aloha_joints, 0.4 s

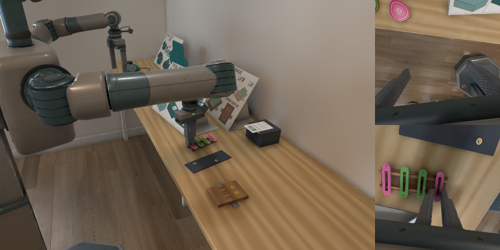R joints 93 23 -114 96 -91 67 -15, 602 -91 25, 0 0 -100, -100 2 0, 16. L joints 106 69 -95 105 98 -98 36, 539 460 255, 0 0 -100, 0 -100 0, 128. Torso joints 761. Base. Camera -47 -918 665, 54 70 -46, 79 -61 0
[1.855, 1.207, -1.664, 1.831, 1.713, -1.710, 0.630, 1.00, 1.615, 0.398, -1.996, 1.684, -1.581, 1.161, -0.269, 0.13, 0.761, 0.000, 0.000, 0.000]

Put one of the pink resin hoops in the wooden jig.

[1.855, 1.207, -1.664, 1.831, 1.713, -1.710, 0.630, 1.00, 1.620, 0.400, -1.994, 1.691, -1.580, 1.164, -0.261, 0.08, 0.761, 0.000, 0.000, 0.000]
